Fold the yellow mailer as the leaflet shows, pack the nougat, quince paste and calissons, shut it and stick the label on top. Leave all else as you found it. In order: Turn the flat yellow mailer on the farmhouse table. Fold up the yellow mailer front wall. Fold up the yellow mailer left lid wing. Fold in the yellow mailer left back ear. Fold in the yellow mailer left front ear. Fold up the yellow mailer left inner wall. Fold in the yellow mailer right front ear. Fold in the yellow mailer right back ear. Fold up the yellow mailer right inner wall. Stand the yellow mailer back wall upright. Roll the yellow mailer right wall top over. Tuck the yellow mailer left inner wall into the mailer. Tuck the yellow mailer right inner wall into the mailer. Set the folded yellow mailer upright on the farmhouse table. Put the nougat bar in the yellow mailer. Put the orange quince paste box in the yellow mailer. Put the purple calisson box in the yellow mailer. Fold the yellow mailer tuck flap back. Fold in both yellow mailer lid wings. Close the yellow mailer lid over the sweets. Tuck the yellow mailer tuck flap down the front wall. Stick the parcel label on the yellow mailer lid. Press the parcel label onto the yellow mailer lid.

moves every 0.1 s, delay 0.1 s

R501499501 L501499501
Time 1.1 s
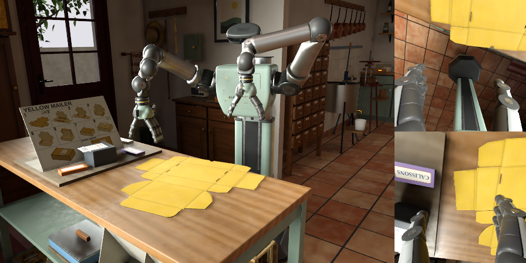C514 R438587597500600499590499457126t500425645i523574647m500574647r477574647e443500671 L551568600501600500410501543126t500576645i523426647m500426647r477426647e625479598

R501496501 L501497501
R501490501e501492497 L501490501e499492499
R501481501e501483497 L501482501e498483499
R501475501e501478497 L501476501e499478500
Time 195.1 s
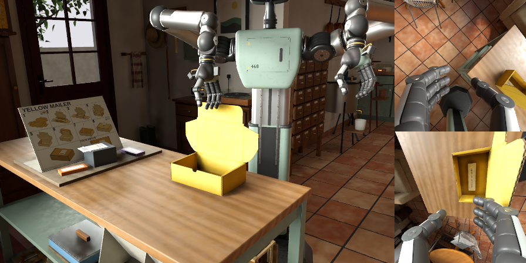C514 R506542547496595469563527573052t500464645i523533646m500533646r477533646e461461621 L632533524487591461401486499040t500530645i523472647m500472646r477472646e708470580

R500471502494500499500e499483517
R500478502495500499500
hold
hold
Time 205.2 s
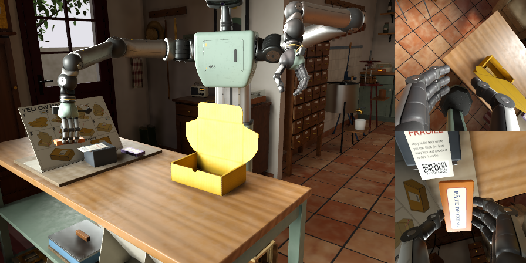C514 R363580569494599485561491421050t500462645i523531646m500529647r477528647e402490644 L584534547488591461401486498040t500530645i523472647m500472646r477472646e659470604

R501499503
R501499503
hold
hold
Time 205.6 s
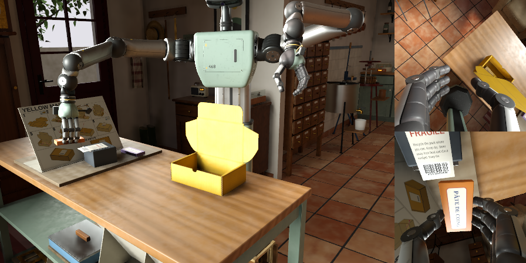C514 R363580570494599484561491421050t500462645i523531646m500529647r477528647e402490645 L584533547488591461401486498040t500530645i523472647m500472646r477472646e659470604

R514498499500495500500
R527498496500491501500e500494501
R530497495500489501500e500493501
R531498494499489501500e501495499
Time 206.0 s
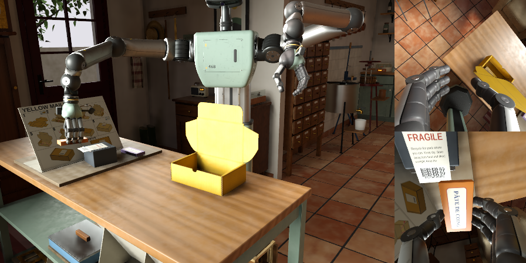C514 R368580568495599484566492425050t500462645i523531646m500529647r477528647e401489646 L584533547488591461401486498040t500530645i523472647m500472646r477472646e659470604

R530499494499489501500
R530498494500489500500
R530498494500489500500
R530499494500489501500
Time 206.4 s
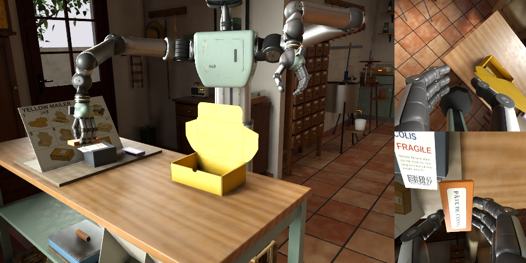C514 R381580565496598483578492438050t500462645i523531646m500529647r477528647e401487647 L584533547488591461401486498040t500530645i523472647m500472646r477472646e659470604

R529499495500490501500
R530498495500490500500
R530498495500489500500
R530498495500489501500
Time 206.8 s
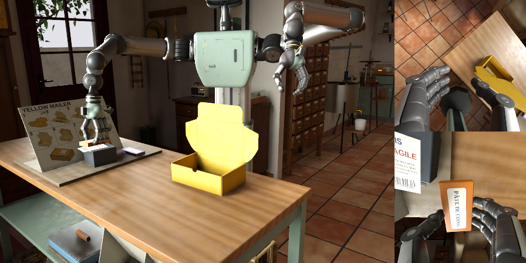C514 R394580562498598482587493451050t500462645i523531646m500529647r477528647e402486645 L584533547488591461401486498040t500530645i523472647m500472646r477472646e659470604

R530498495500489501500
R530498495499489501500e507495490
R530499496499489501500
R530498496500490500500
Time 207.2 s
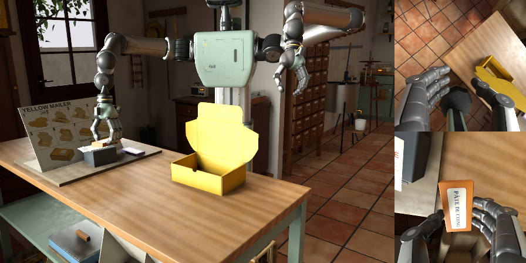C514 R407579558499598482594495466050t500462645i523531646m500529647r477528647e404485642 L584533547488591461401486498040t500530645i523472647m500472646r477472646e659470604

R529498496500490500500
R529499496500489501500
R530499497500489501500
R530498497500489501500
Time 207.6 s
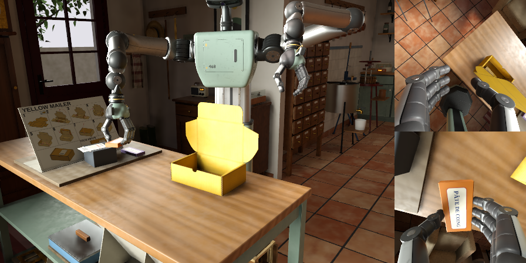C514 R420579556500598482598496482050t500462645i523531646m500529647r477528647e407484638 L584533547488591461401486498040t500530645i523472647m500472646r477472646e659470604

R530498497499490500500
R531498497499490500500e511496487
R530499497500489501500
R530498498500489501500
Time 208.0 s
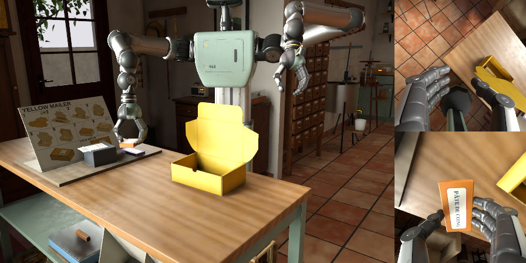C514 R434579553502598481600497498050t500462645i523531646m500529647r477528647e410483633 L584533547488591461401486498040t500530645i523472647m500472646r477472646e659470604

R530499498500490500500
R529498498500489500500
R529499499500489501500
R529499499499489501500
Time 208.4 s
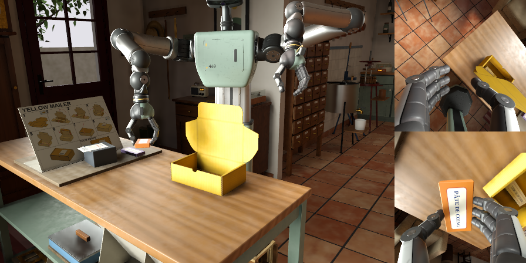C514 R447579552504598482599498514050t500462645i523531646m500529647r477528647e415482628 L584533547488591461401486498040t500530645i523472647m500472646r477472646e659470604

R530498499499489501500
R530498499500490501500e517496486
R530498499500490500500e518495486
R530498499499489500500e517498487
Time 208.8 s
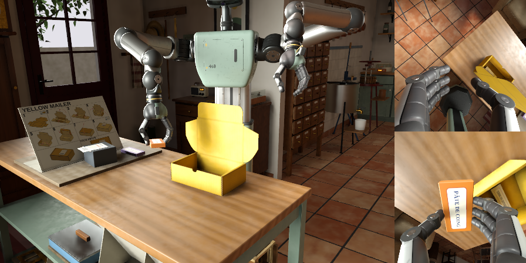C514 R460579550505598483595500530050t500462645i523531646m500529647r477528647e421481622 L584533547488591461401486498040t500530645i523472647m500472646r477472646e659470604

R529499500500489501500
R529499501500489501500
R529498500499489500500
R529498500499489500500
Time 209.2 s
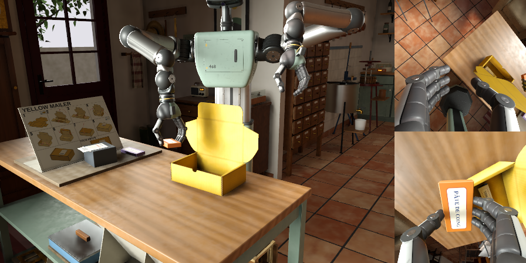C514 R473579549507598484589502546050t500462645i523531646m500529647r477528647e428480617 L585533547488591461401486498040t500530645i523472647m500472646r477472646e659470604

R529499501500489501500
R530499501500489501500
R530498501499490500500
R529498501499490500500
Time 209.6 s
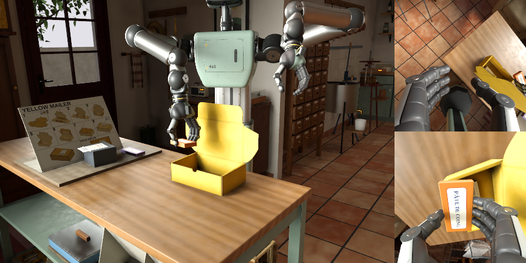C514 R487579548508598484580503560050t500462645i523531646m500529647r477528647e436480612 L585533547488591461401486498040t500530645i523472647m500472646r477472646e659470604

R529498501500489501500e524498489
R529498501500489501500e525496490
R529498501499489500500
R526499501499490500500
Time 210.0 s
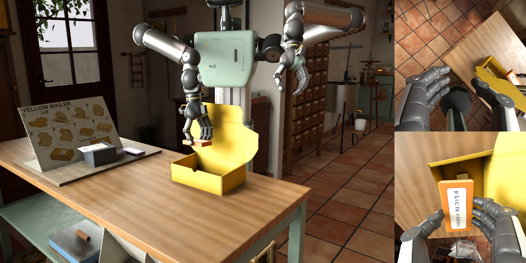C514 R500578548510598486569504572050t500462645i523531646m500529647r477528647e445479607 L585533547488591461401486498040t500530645i523472647m500472646r477472646e659470604

R516499501500494500500
hold
hold
hold
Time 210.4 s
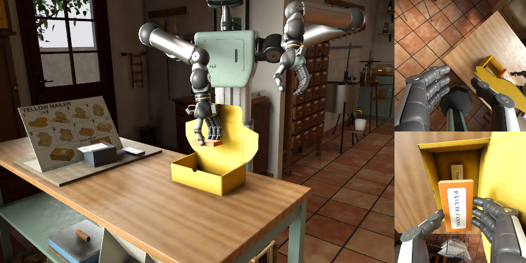C514 R508578547511598486562504579050t500462645i523531646m500529647r477528647e450479605 L585534547488591461401486498040t500530645i523472647m500472646r477472646e659470604

hold
hold
hold
R499499501
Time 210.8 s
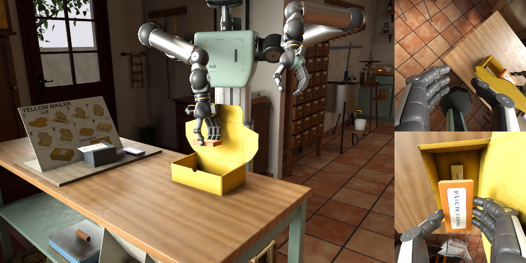C514 R508578547511598486562504579050t500462645i523531646m500529647r477528647e450479605 L584533547488591461401486498040t500530645i523472647m500472646r477472646e659470604

hold
hold
hold
R498521498503500501500
R497543495506500502500
